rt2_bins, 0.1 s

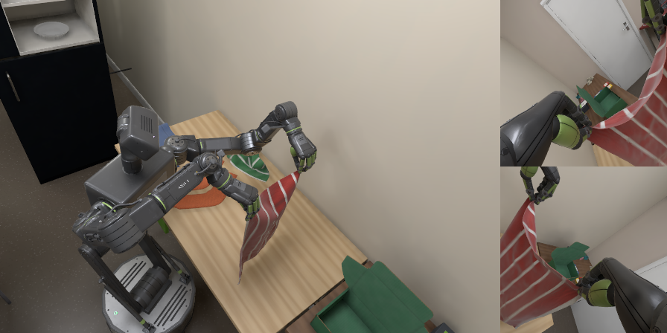R 457 47 1324, 31 -8 -95, 90 33 27, 0, tips 16 48 123, 23 55 127, 4 49 124, -13 47 121, -28 49 110. L 531 322 1325, 30 -7 -95, -79 54 -29, 0, tips 15 -36 123, 21 -47 124, 4 -45 124, -12 -47 122, -27 -49 110. Base. Camera 654 -586 2217, -23 66 -72, 88 46 14

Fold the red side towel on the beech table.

0 119 131 124 128 130 124 255 128 128 128 128 128 128 128 128 128 128 128 128 128 128 128 125 130 124 126 130 127 255 128 128 128 128 128 128 128 128 128 128 128 128 128 128 128 128 128 128
